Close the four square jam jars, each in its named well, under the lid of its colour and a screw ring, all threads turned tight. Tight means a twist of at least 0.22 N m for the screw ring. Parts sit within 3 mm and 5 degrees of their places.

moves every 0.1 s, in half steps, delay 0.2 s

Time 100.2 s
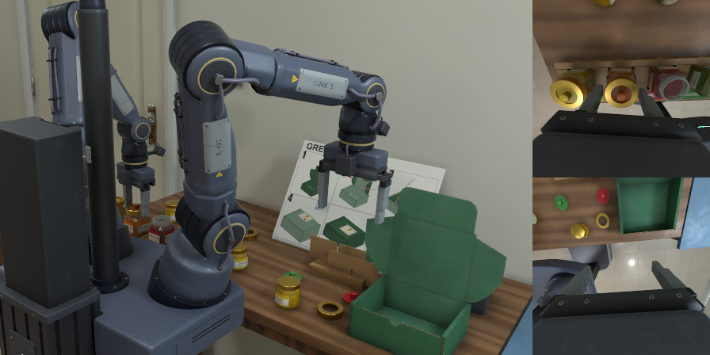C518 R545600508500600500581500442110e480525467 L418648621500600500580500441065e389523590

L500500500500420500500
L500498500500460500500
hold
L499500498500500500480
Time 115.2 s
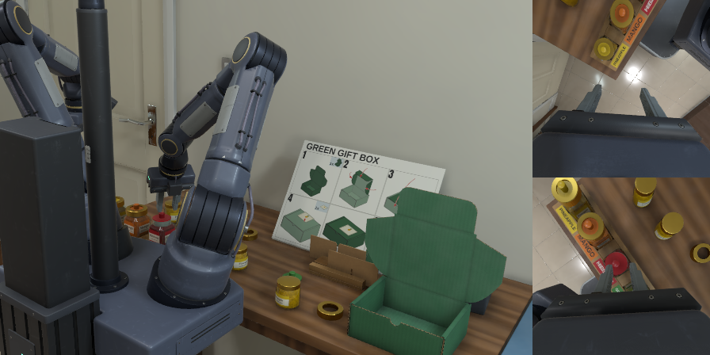C518 R443639605483591537591500541030e499534549 L382613624500600500485500401070e369523553

R604506455486500493500
R608508454486500493500
R607510455486500493500
R605510457486500493500
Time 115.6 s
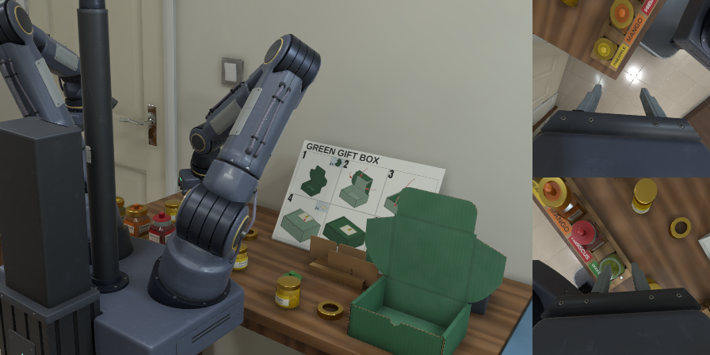C518 R465638597487595529591500542036e515534538 L382613624500600500485500401070e369523553

R604510455486500493500
R604510455486500493500
R602512456486500493500
R605516457485500492500e530510458
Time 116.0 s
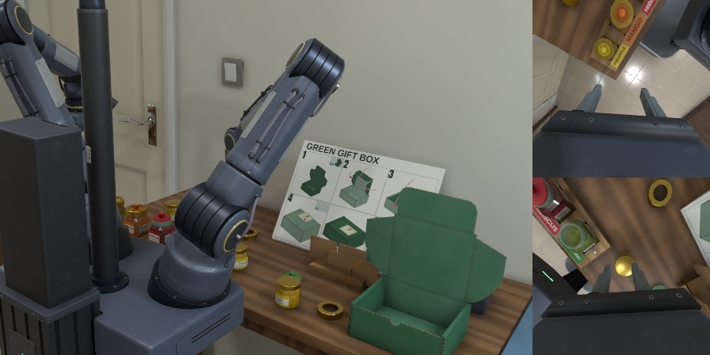C518 R488641587491598519591500542036e525534526 L382613624500600500485500401070e369523553

R605522457486500493500e529514467
R604530458486500493500e529516475
R592544460486500493500
R576554466486500493500
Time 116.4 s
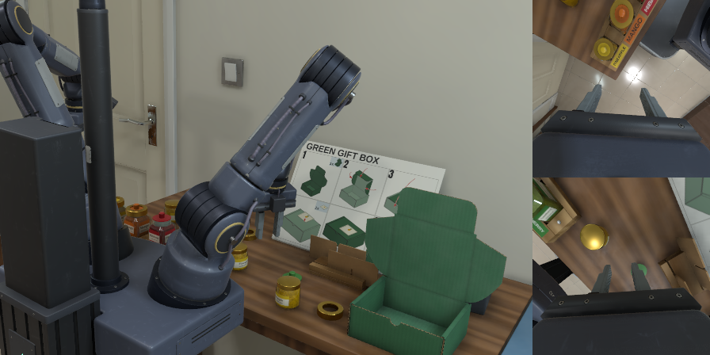C518 R510645579495599509591500542036e531536517 L382612624500600500485500401070e369523553

R547552481490500495500
R521540490495500494500
R505522496
hold
